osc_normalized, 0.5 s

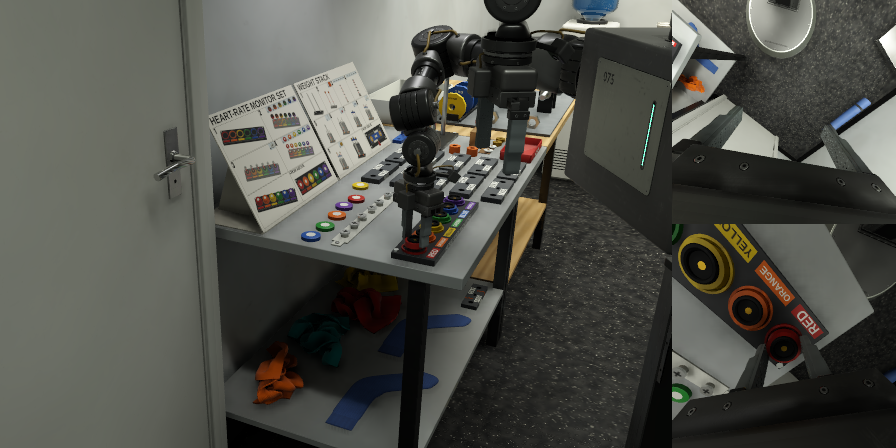R 359 -365 44, 0 0 -100, -50 87 0, 44. L 371 110 385, 0 0 -100, 0 100 0, 110. Base. Camera 696 990 656, -11 -92 -39, -99 11 2

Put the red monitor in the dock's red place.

[0.003, -0.003, -0.054, 0.000, 0.000, 0.000, -0.01, 0.000, 0.000, 0.000, 0.000, 0.000, 0.000, -1.00, 0.000, 0.000, 0.000]
